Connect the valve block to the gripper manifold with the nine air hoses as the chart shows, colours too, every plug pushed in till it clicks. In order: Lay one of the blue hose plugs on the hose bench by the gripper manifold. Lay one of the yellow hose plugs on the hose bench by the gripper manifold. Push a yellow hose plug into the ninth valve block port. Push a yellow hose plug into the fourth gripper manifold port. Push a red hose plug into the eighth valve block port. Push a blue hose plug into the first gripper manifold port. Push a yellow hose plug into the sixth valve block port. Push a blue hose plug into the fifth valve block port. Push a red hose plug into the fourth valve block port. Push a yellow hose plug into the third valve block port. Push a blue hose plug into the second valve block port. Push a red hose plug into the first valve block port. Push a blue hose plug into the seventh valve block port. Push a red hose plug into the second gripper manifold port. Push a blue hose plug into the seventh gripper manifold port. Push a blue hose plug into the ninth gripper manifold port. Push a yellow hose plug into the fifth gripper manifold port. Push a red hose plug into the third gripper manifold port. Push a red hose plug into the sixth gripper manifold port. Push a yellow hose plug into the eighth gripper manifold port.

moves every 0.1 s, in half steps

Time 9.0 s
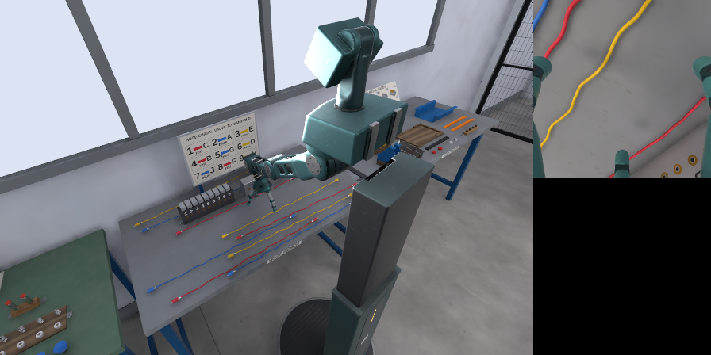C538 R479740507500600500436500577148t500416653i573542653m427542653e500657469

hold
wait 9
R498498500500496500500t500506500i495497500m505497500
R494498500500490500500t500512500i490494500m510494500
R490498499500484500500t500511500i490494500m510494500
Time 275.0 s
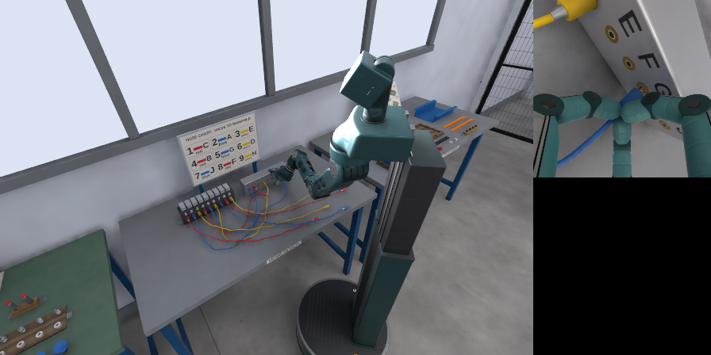C538 R500747561467578553553469579004t500489637i507504633m490506637e546700481

R493500510
Rt500505497m507496496
Ri499500500m507496495
Rt500506497m508495495
hold
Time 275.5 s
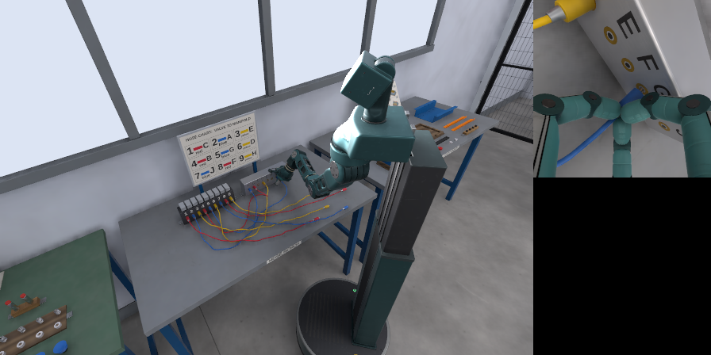C538 R500747561467578553553469579004t500489637i507504633m490506637e546700481

R495498508t500507495i497498498m510494493
R493498512t500512491i492495493m516491487
R489498517t500517487i487492488m521488480
R486498521502498500500m522487480
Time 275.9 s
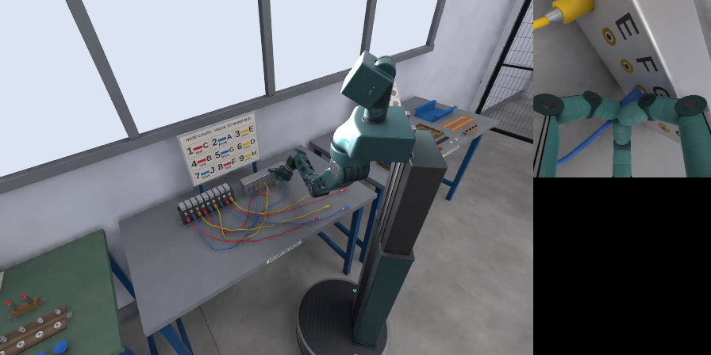C538 R500747562467578552553470579002t500489637i505503631m490506637e545699482

R484496525t500517487
R482496529
R482498527
R484496527
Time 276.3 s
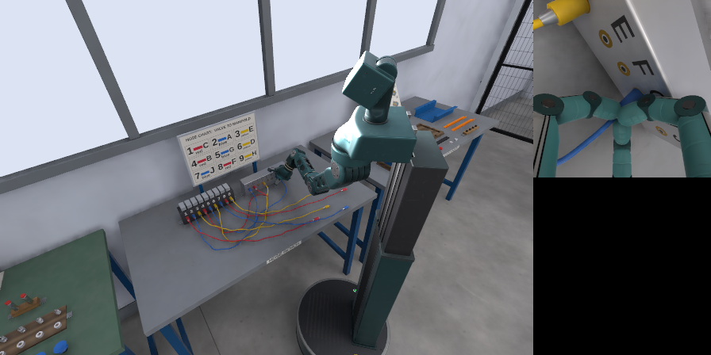C538 R499747563467579552552470580001t500489636i504502631m490506637e545697484

hold
hold
R489496515
R496496506i489494490
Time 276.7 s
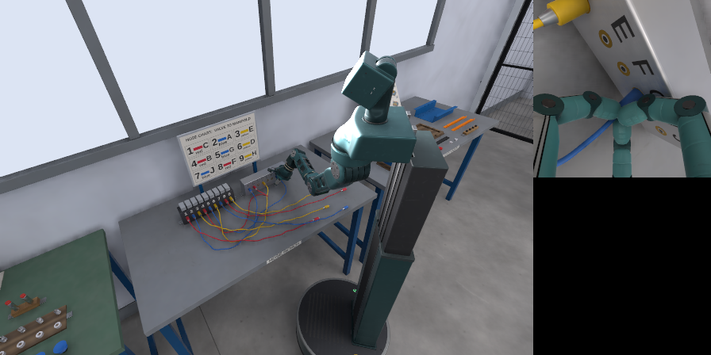C538 R499747563466578552552469580001t500489637i504502631m490506637e545697484

R500496500t500511491i494496494m516491486
R502496494t500501497i504502501m504498495
R505496490t500493500i511506505m495503499
R509494483t500491500i511507504m493504499
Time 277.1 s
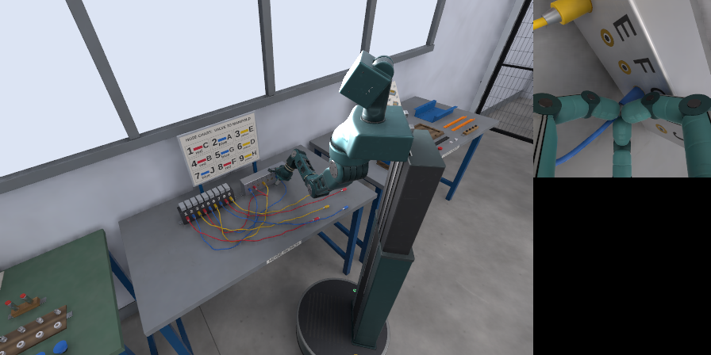C538 R499747562466578553552469579005t500488636i508504633m490506636e546699482

R520472469500504500500m492504501
R533454458500510500500t500497500m496502501
R543462453498520500500
R550482449498530500500
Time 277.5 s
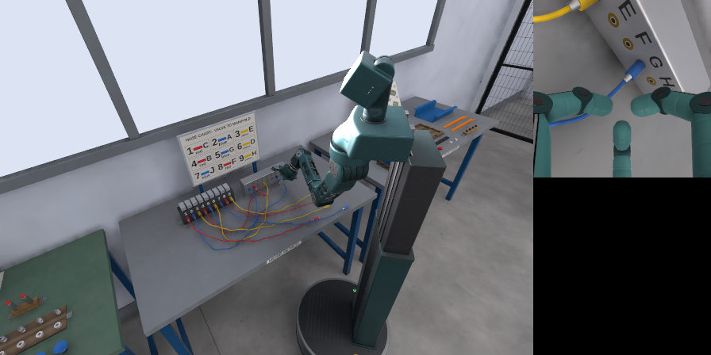C538 R508739553472578556561469573021t500481636i516509636m483510636e549706473

R552494450498534498500
R554500450498536498500
R552504452498536500500
R551504454498536500500
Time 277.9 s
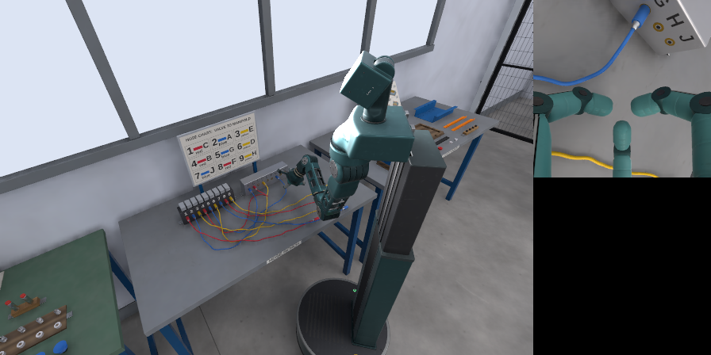C538 R520739542488579560578470555021t500481636i516509636m483510636e553713459

R551504454498536500500
R551504454498536500500
R551506454498536500500
R551506454498536500500
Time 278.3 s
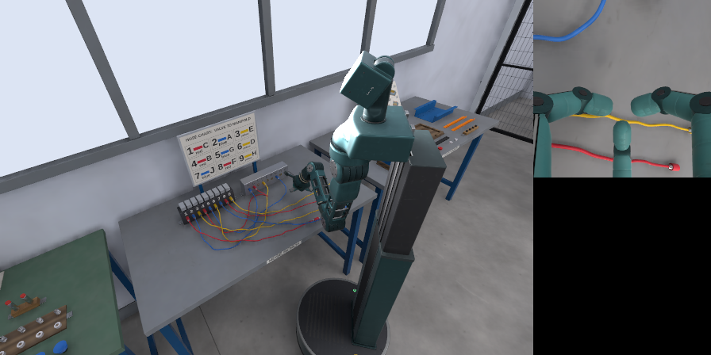C538 R532740532505580560590471532021t500481636i516509636m483510636e556717446

R551504454498536500500
R551504454498536500500
R553504454498536500500
R553504456498536500500
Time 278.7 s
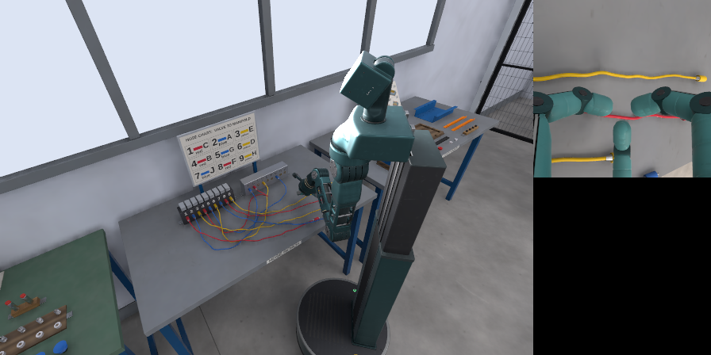C538 R544741521520581555596472507021t500481636i516509636m483510636e559718434

R551504454498536500500
R551504454498536500500
R551504456498536500500
R551504456498536500500
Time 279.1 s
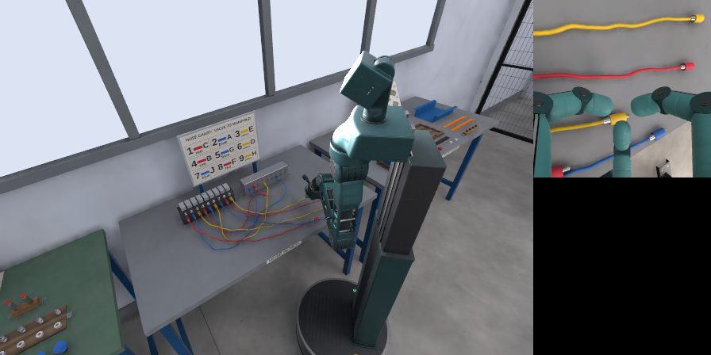C538 R555742511533582546594472482021t500481636i516509636m483510636e561718423

R553504454498536500500
R553506456500534500500
R553510458500534500500
R553514460498534500500
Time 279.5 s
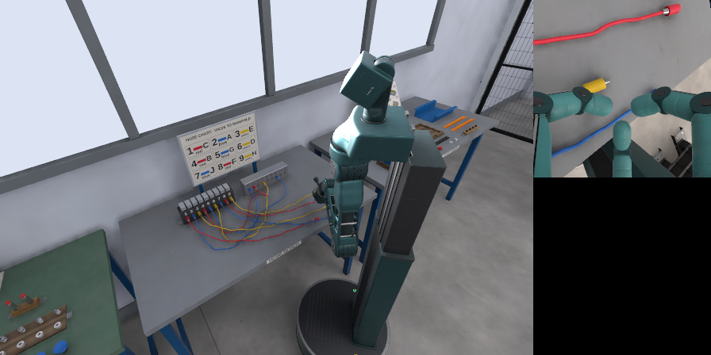C538 R567743501544583536586473458021t500481636i516509636m483510636e561717413

R550522467498530500500
R544528477498522500500
R533530490500514500500
R522526500
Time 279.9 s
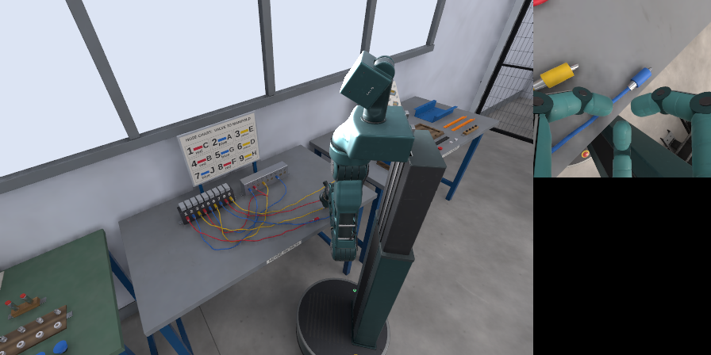C538 R576749497548583528579473446021t500481636i516509636m483510636e558715408

R510516501500502498500
hold
R500500500500500500500
R500500500
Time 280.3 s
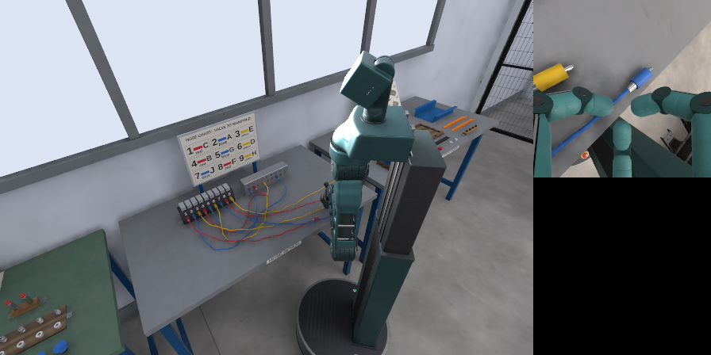C538 R577751497548583528579472445021t500481636i516509636m483510636e558715407

R500500502
R508502505
R517504509500498500500
R521508514
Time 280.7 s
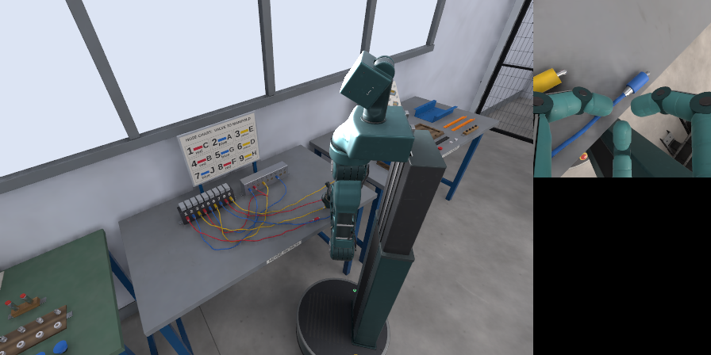C538 R579751498548583528579472446021t500481636i516509636m483510636e557716409

R523510514500498500500
R523514512
R519516509
R514516507
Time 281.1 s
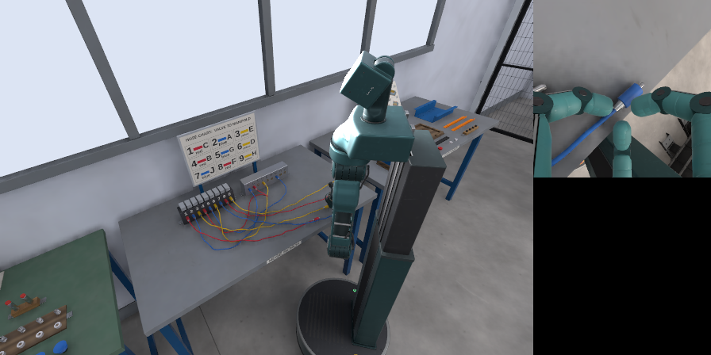C538 R583754500548583529580472447021t500481636i516509636m483510636e556716412

R510514505
R506512504500498500500
R504510502
hold
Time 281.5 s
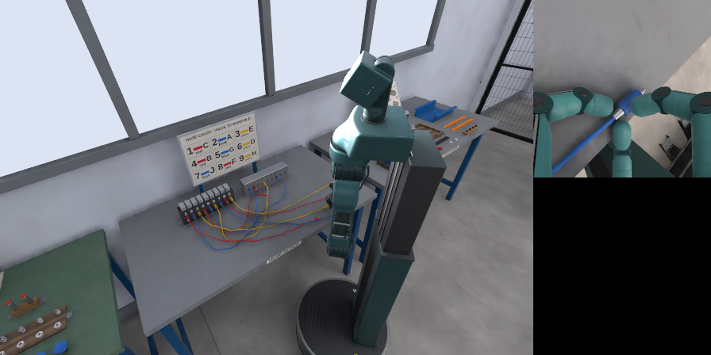C538 R585756501547583529580473447021t500481636i516509636m484510636e555716413

hold
hold
Rt500505500i496498500m504498500
R500506500
